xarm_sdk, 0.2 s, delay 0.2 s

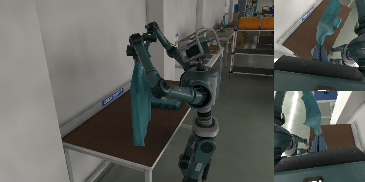R 418 -181 1484, 15 70 -70, 99 -11 11, 3. L 425 170 1481, 15 -70 -70, -99 -11 -11, 3. Base. Camera 130 1560 1829, 20 -91 -37, -98 -20 -5
right.set_servo_cartesian([418.5, -181.4, 1483.9, 171.0, -45.0, 90.1])
right.set_gripper_position(19)
left.set_servo_cartesian([425.5, 170.4, 1480.5, -171.2, -44.9, -90.0])
left.set_gripper_position(22)
base.move(0.0, 0.0, 0.0)

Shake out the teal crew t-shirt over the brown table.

right.set_servo_cartesian([418.6, -181.5, 1484.0, 171.0, -45.1, 90.1])
right.set_gripper_position(0)
left.set_servo_cartesian([425.6, 170.3, 1480.6, -171.2, -44.9, -90.0])
left.set_gripper_position(40)
base.move(5.8, 11.3, 2.0)
